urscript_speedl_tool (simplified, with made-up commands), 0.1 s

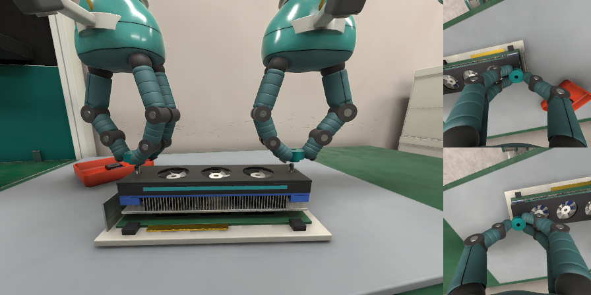R 89 38 187, 0 100 1, -100 0 8, 15, tips 0 -16 145, 12 15 146, -12 17 146. L -104 40 182, 0 100 1, -98 0 22, 15, tips 0 17 145, 12 -15 146, -12 -15 147. Base. Camera 140, 0 20 98, 100 0 0

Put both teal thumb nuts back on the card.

right: speedl(in_tool([0.000, 0.008, 0.020, 0.00, 0.00, 0.00]), a=5)
right: rq_move(253)
right: set_thumb([0.000, 0.000, 0.000])
right: set_index([0.000, 0.000, 0.000])
right: set_middle([0.000, 0.000, 0.000])
left: speedl(in_tool([-0.001, 0.000, 0.030, 0.00, 0.00, 0.00]), a=5)
left: rq_move(255)
left: set_thumb([0.000, 0.000, 0.000])
left: set_index([0.000, 0.000, 0.000])
left: set_middle([0.000, 0.000, 0.000])
set_base([0.000, 0.000, 0.00])
